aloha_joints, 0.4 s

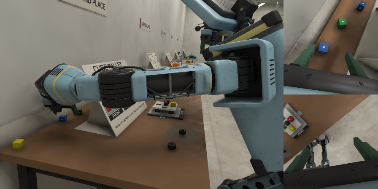R joints 154 57 -81 112 -58 115 -117, 393 -286 331, 0 0 -100, 0 -100 0, 110. L joints 110 55 -81 53 122 -60 -63, 686 441 52, 44 -50 -74, -76 -65 -1, 76. Torso joints 329. Base. Camera -92 866 352, 62 -75 -24, -76 -65 5
[1.917, 0.953, -1.421, 0.925, 2.128, -1.051, -1.100, 0.69, 2.695, 1.003, -1.414, 1.951, -1.011, 2.009, -2.040, 1.00, 0.329, 0.000, 0.000, 0.000]

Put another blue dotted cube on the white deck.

[1.910, 0.911, -1.455, 0.870, 2.165, -1.035, -1.144, 0.69, 2.692, 1.005, -1.415, 1.953, -1.013, 2.007, -2.041, 1.00, 0.330, 0.000, 0.000, 0.000]
